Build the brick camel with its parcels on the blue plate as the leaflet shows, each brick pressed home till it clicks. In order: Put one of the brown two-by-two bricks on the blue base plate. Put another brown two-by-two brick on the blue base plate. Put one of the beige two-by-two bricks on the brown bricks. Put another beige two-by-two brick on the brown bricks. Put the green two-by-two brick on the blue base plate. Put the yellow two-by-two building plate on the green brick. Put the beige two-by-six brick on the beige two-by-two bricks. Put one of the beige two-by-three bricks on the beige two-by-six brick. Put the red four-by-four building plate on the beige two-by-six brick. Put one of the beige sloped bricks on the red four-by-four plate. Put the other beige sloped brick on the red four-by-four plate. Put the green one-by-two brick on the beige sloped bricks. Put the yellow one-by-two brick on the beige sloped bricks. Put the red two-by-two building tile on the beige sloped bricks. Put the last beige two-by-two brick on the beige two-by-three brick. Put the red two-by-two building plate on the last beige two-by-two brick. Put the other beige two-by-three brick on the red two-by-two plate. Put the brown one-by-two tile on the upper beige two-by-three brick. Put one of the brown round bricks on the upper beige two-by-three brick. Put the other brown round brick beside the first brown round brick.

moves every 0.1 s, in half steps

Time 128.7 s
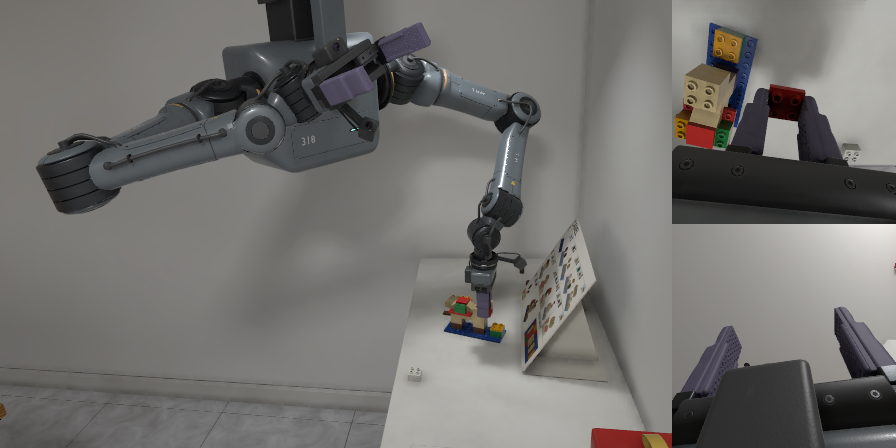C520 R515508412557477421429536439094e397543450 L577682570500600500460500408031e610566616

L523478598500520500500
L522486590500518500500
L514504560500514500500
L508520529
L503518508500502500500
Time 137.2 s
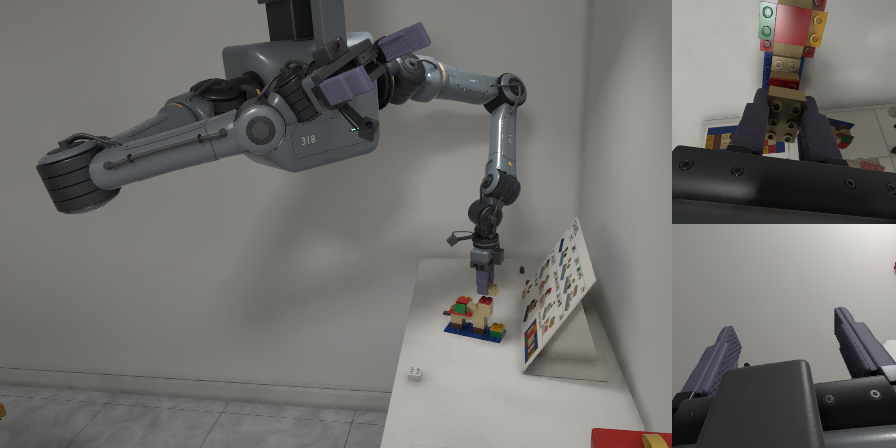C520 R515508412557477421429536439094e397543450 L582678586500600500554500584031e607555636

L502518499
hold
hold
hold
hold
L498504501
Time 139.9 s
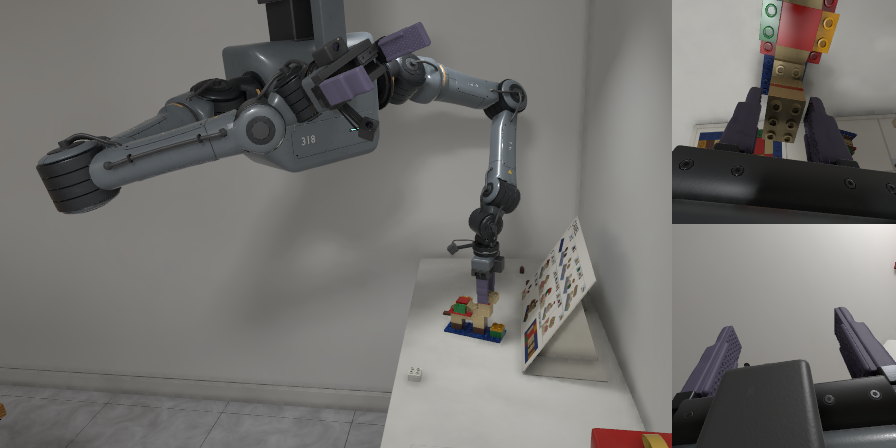C520 R515508412557477421429536439094e397543450 L582683586500600500552500586043e607558634

L498470504500504500507
L489466519500520500500
L477472536500540500500
L470486549500552500500
L465498553500554500500
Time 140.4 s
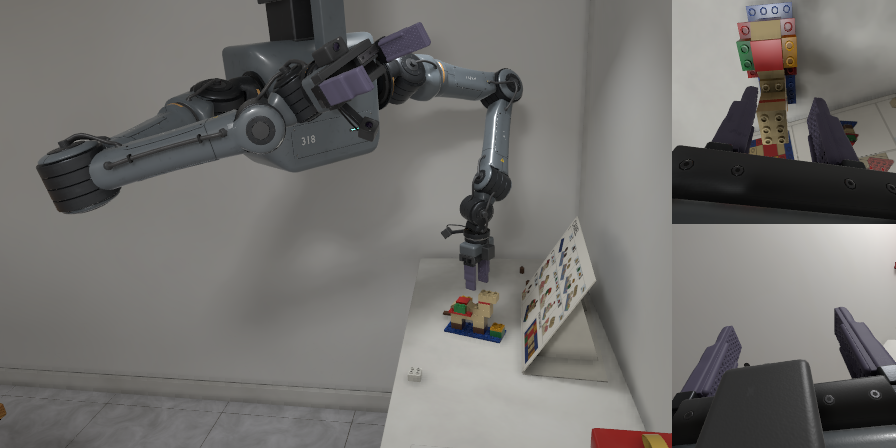C520 R515508412557477421429536439094e397543450 L577676595500600500576500565050e606552640

L465512553500556500500
L466524551500556500500
L471532548500556500500
L472538542500558500500
L474544538500558500500
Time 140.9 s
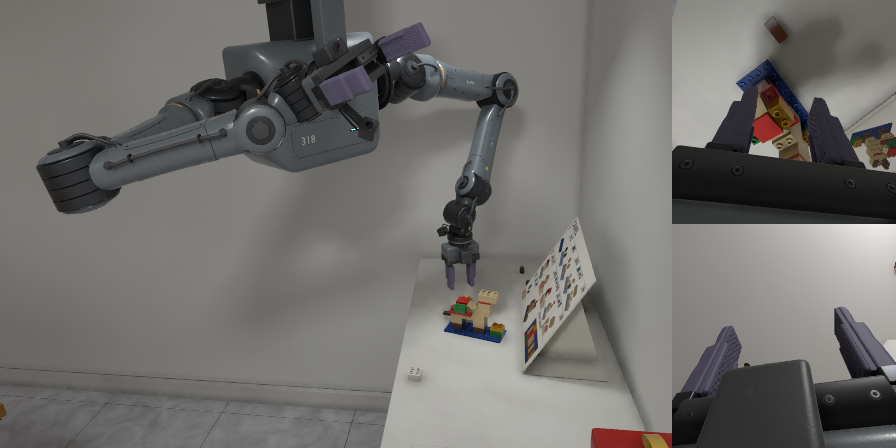C520 R515508412557477421429536439094e397543450 L568684608500600500599500516050e604553643

L474548538500556500500e499532486
L477550536500556500500
L480550533499556498500
L481548530500552500500
L483544524500544500500
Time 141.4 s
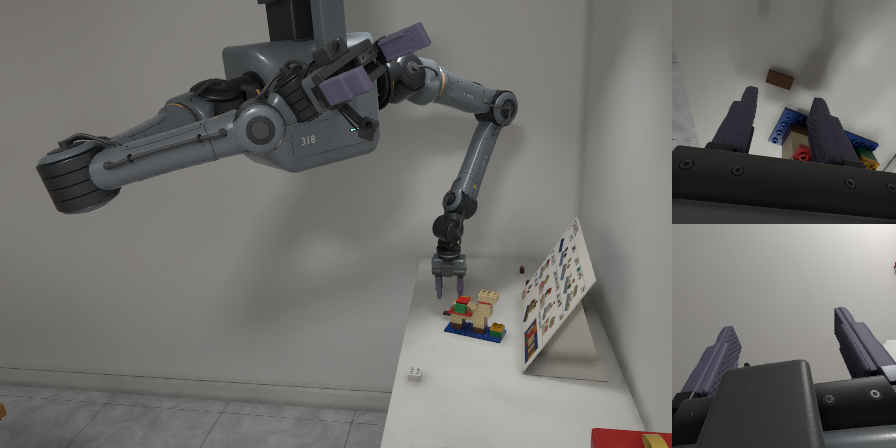C520 R515508412557477421429536439094e397543450 L563698617500600500594500466050e602563639

L491538512500530500500
L496530505500516500500
L500516500500508500500
L500504500500502500500
hold
hold
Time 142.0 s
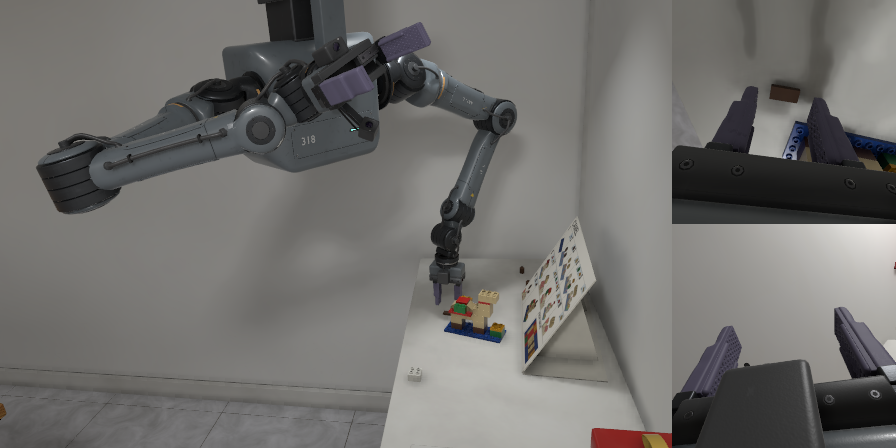C520 R515508412557477421429536439094e397543450 L562703618500600500589500455050e601569637

hold
L502516499
L502532499500500500491
L499534498
L500530500
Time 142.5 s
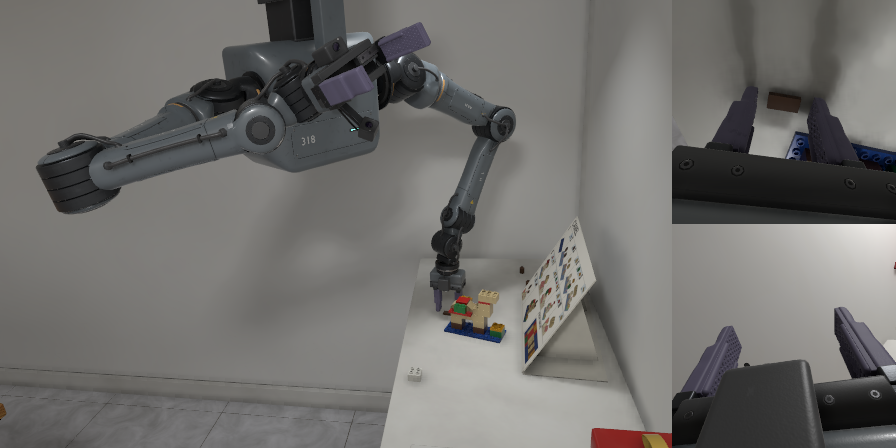C520 R515508412557477421429536439094e397543450 L562709618500600500589500455050e600573635

L501518502
hold
hold
hold
L500500500500500500460
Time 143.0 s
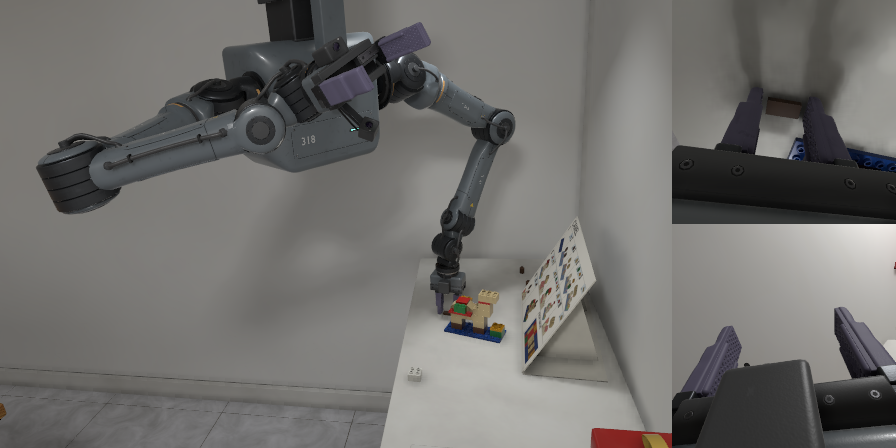C520 R515508412557477421429536439094e397543450 L562711618500600500589500455034e599575634

L500500500500500500460
hold
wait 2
L500484500
L502466499500496500500
L508448491500480500500
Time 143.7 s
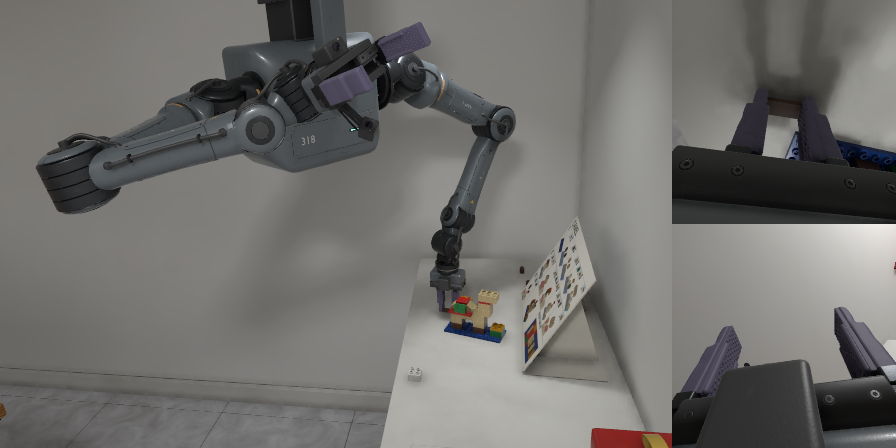C520 R515508412557477421429536439094e397543450 L562707618500600500590500456031e600572635

L514438482500460500500
L519432475500450500500
L521432468500446500500
L526432465500444500500
L529434462500444500500
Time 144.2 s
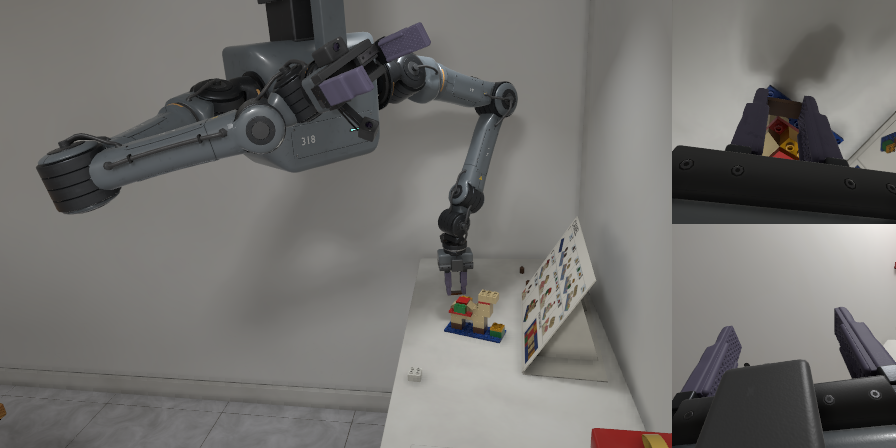C520 R515508412557477421429536439094e397543450 L567689611500600500600500501031e603557642

L529438459501444502500
L530442457498444501500
L533448451500442500500
L538456448500442500500
L545470440500444500500
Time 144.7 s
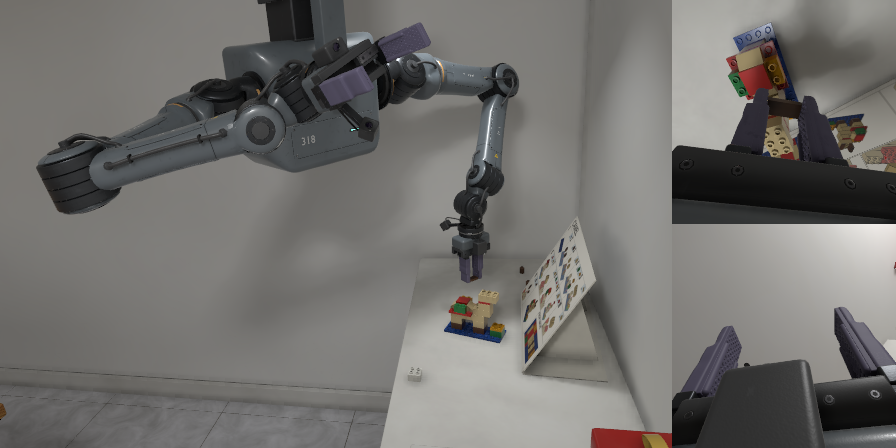C520 R515508412557477421429536439094e397543450 L576673598500600500585500553031e605548644

L546486439500444500500
L543502441500448500500e516520465
L535512447500454500500
L524520466500468500500
L509526488500484500500
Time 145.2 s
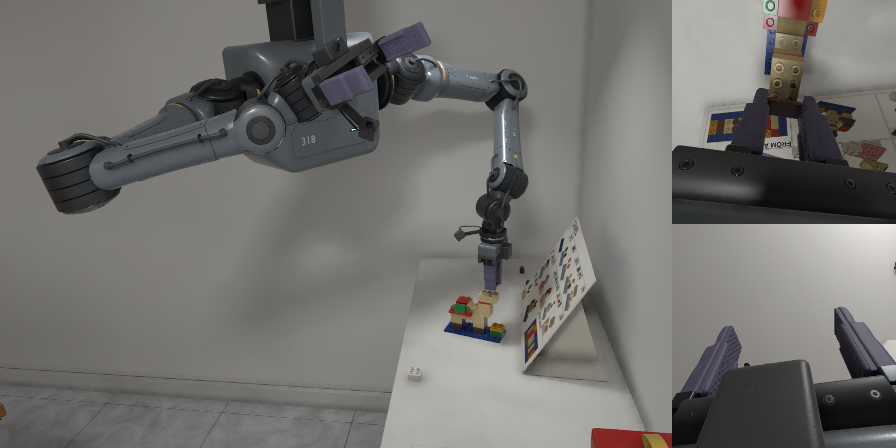C520 R515508412557477421429536439094e397543450 L587674583500600500554500584031e608553636

L500518500500494500500
hold
hold
L500500500
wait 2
L500504500
